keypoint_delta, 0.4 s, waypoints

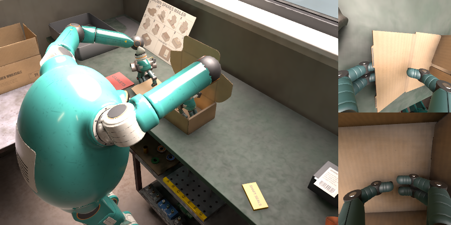R 87 985 1112, 6 100 5, 67 -1 -74, 6, tips 0 -11 124, 12 12 126, -12 14 124. L -100 969 1361, 26 92 -31, 62 -40 -68, 46, tips 0 32 130, 12 -31 131, -12 -31 131. Base. Camera 982, 0 64 76, 100 0 0

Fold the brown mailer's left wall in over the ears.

R497513499493499511510499493t500493505i500506504m500504506 L499494501511489490508500494t500500500i500501500m500499500 B500500500
